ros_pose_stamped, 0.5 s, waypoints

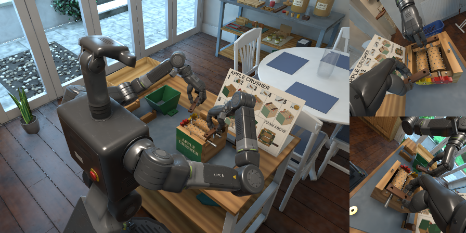R 464 -99 194, 0 0 -100, -1 100 0, 15, tips 15 32 124, 24 61 125, 6 61 125, -10 42 56, -22 42 51. L 518 73 215, -9 -4 -99, -39 92 0, 15, tips 15 -33 124, 23 -62 125, 7 -63 125, -10 -42 56, -22 -41 51. Base. Camera -295 -637 1035, 53 55 -65, 72 -69 0
right_pose: {position: {x: 0.4637, y: -0.0994, z: 0.1943}, orientation: {x: 0.006, y: -1.000, z: 0.002, w: 0.000}}
right_gripper: {position: 0.0146}
right_thumb: {thumb_x: 0.0152, thumb_y: 0.0315, thumb_z: 0.1241}
right_index: {index_x: 0.0241, index_y: 0.0610, index_z: 0.1251}
right_middle: {middle_x: 0.0062, middle_y: 0.0611, middle_z: 0.1253}
right_ring: {ring_x: -0.0104, ring_y: 0.0419, ring_z: 0.0562}
right_little: {little_x: -0.0219, little_y: 0.0416, little_z: 0.0507}
left_pose: {position: {x: 0.5182, y: 0.0731, z: 0.2146}, orientation: {x: 0.201, y: -0.978, z: 0.011, w: 0.050}}
left_gripper: {position: 0.0145}
left_thumb: {thumb_x: 0.0149, thumb_y: -0.0328, thumb_z: 0.1241}
left_index: {index_x: 0.0233, index_y: -0.0621, index_z: 0.1252}
left_middle: {middle_x: 0.0067, middle_y: -0.0625, middle_z: 0.1249}
left_ring: {ring_x: -0.0104, ring_y: -0.0421, ring_z: 0.0562}
left_little: {little_x: -0.0219, little_y: -0.0414, little_z: 0.0509}
base: {forward: 0.0000, left: 0.0000, turn_left: 0.000}

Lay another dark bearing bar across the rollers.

right_pose: {position: {x: 0.4640, y: -0.0996, z: 0.1936}, orientation: {x: 0.006, y: -1.000, z: 0.002, w: 0.000}}
right_gripper: {position: 0.0002}
right_thumb: {thumb_x: 0.0171, thumb_y: 0.0533, thumb_z: 0.1160}
right_index: {index_x: 0.0216, index_y: 0.0505, index_z: 0.1212}
right_middle: {middle_x: 0.0056, middle_y: 0.0503, middle_z: 0.1207}
right_ring: {ring_x: -0.0106, ring_y: 0.0422, ring_z: 0.0560}
right_little: {little_x: -0.0215, little_y: 0.0416, little_z: 0.0506}
left_pose: {position: {x: 0.4679, y: 0.0434, z: 0.2104}, orientation: {x: 0.022, y: -0.998, z: 0.001, w: 0.057}}
left_gripper: {position: 0.0001}
left_thumb: {thumb_x: 0.0172, thumb_y: -0.0553, thumb_z: 0.1153}
left_index: {index_x: 0.0216, index_y: -0.0502, index_z: 0.1213}
left_middle: {middle_x: 0.0060, middle_y: -0.0525, middle_z: 0.1208}
left_ring: {ring_x: -0.0106, ring_y: -0.0423, ring_z: 0.0560}
left_little: {little_x: -0.0215, little_y: -0.0414, little_z: 0.0508}
base: {forward: -0.0002, left: 0.0001, turn_left: 0.000}
